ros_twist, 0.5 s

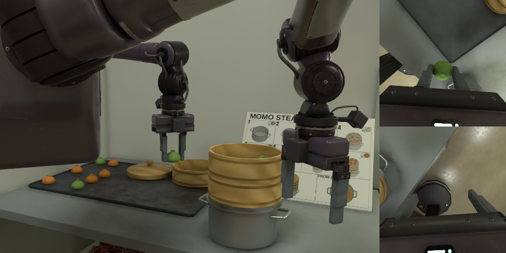R 472 -176 183, 0 0 -100, 0 -100 0, 110. L 380 274 169, 0 0 -100, 100 2 0, 40. Base. Camera 61 -628 400, 37 92 -15, 93 -38 1

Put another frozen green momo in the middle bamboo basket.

right_twist: {linear: {x: 0.001, y: -0.001, z: 0.000}, angular: {x: 0.00, y: 0.00, z: 0.00}}
right_gripper: {position: 0.110}
left_twist: {linear: {x: 0.092, y: -0.158, z: 0.148}, angular: {x: 0.00, y: 0.01, z: 0.31}}
left_gripper: {position: 0.031}
cmd_vel: {linear: {x: 0.000, y: 0.000}, angular: {z: 0.000}}
